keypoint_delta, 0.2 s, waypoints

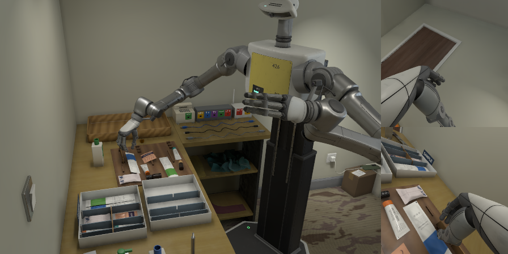R -305 837 1568, -1 100 -1, -77 -1 -64, 22, tips 15 32 134, 25 69 135, 6 70 135, -12 70 131. L 173 320 888, -94 2 33, 32 35 88, 104, tips 9 10 133, 25 -112 135, 7 -113 135, -11 -113 131. Base. Camera 930, 0 41 91, 100 -1 0

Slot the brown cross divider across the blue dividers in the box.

R461501549509501499492501508t500501500i500499500m500500500r500500500 L500500500 B500500500
